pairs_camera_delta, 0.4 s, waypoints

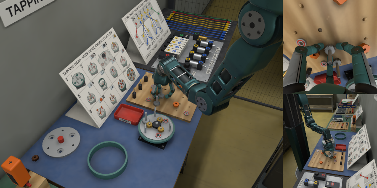R 99 2 1221, 0 74 68, 19 66 -72, 39, tips 0 -28 153, 24 14 152, -24 14 152. Base. Camera 846, -1 -73 -68

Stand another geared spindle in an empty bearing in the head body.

position x=+0 y=+0 z=+0 grip=-9 thumb thumb_x=+0 thumb_y=+5 thumb_z=+0 index index_x=-4 index_y=-2 index_z=+0 middle middle_x=+4 middle_y=-2 middle_z=+0 | base forward=+0 left=+0 turn_left=+0.0
